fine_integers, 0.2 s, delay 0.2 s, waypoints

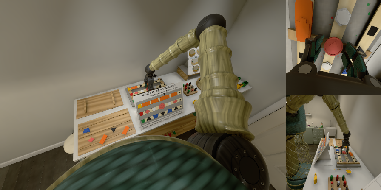R 744 -423 61, 0 0 -100, -100 8 0, 62. Base. Head -27 50. Camera 119 -36 819, 58 -29 -76, -45 -89 0
74436,-42252,6056,-21276,23113,106,6210,0,0,0,-4702,8684

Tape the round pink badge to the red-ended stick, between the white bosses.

74414,-42239,6732,-21422,22939,172,6213,1,0,-7,-4702,8684
